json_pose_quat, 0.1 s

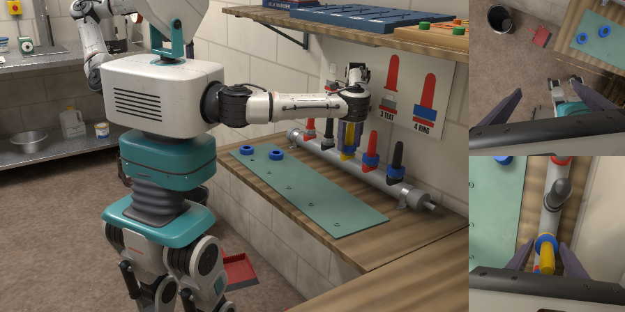R 530 -399 103, 0 0 -100, 89 -45 0, 64. L 328 196 325, 0 0 -100, 0 -100 0, 128. Base. Camera -879 -827 718, 76 49 -42, 54 -84 -1
{"right": {"position": [0.530, -0.399, 0.103], "rotation": [0.001, 0.851, 0.525, 0.001], "gripper": 0.064}, "left": {"position": [0.328, 0.196, 0.325], "rotation": [0.000, 1.000, 0.001, 0.000], "gripper": 0.128}, "base": [0.000, 0.000, 0.000]}

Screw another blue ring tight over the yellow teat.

{"right": {"rotation": [0.000, 0.731, 0.682, 0.001], "gripper": 0.046}}
